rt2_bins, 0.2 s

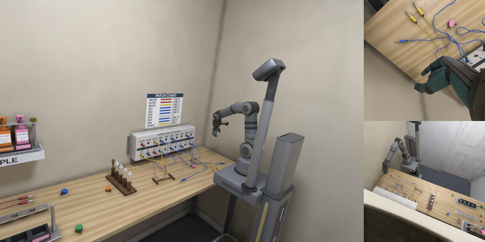R 448 -175 252, 22 -86 -47, 18 51 -84, 15, tips 13 20 105, 13 58 105, 5 36 62. Base. Camera -524 1197 777, 69 -67 -26, -67 -74 11

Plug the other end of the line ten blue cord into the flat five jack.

0 124 132 110 133 169 146 207 128 128 128 128 128 128 128 128 128 128 128 128
